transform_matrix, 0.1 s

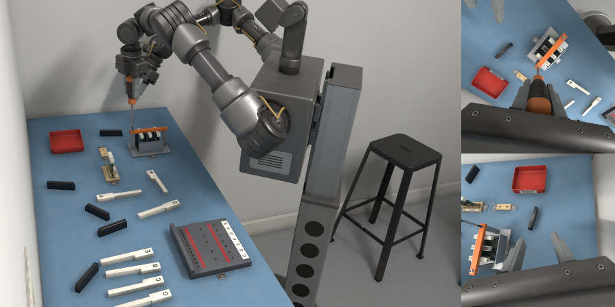R 639 -199 144, 36 46 -81, 78 -62 0, 48. L 565 -40 230, 0 0 -100, -90 44 0, 29. Base. Camera -79 1337 892, 17 -85 -50, -96 -25 9
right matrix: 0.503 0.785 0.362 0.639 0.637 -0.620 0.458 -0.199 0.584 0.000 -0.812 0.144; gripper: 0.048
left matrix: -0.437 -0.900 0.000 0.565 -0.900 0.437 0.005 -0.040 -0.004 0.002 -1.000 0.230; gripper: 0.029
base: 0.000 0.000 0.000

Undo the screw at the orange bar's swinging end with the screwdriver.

right matrix: 0.503 0.785 0.361 0.639 0.637 -0.620 0.458 -0.199 0.584 -0.001 -0.812 0.144
left matrix: 0.115 -0.993 -0.002 0.565 -0.993 -0.115 0.004 -0.041 -0.005 0.002 -1.000 0.226; gripper: 0.000
